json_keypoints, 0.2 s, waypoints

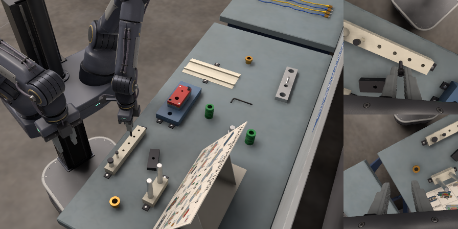R 459 -198 349, 0 0 -100, 2 100 0, 35. L 353 85 117, 0 0 -100, -64 77 0, 10. Base. Camera 1139 -385 1165, -51 44 -74, 66 75 0
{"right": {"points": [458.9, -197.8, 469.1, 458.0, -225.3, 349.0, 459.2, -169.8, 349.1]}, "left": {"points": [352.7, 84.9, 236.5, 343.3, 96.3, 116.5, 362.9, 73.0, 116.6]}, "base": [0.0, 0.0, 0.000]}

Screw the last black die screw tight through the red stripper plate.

{"right": {"points": [459.1, -197.9, 469.0, 458.2, -225.5, 349.0, 459.3, -170.0, 349.1]}, "left": {"points": [345.8, 122.2, 242.1, 337.2, 126.7, 122.1, 355.1, 117.8, 122.2]}, "base": [0.1, -0.1, 0.000]}
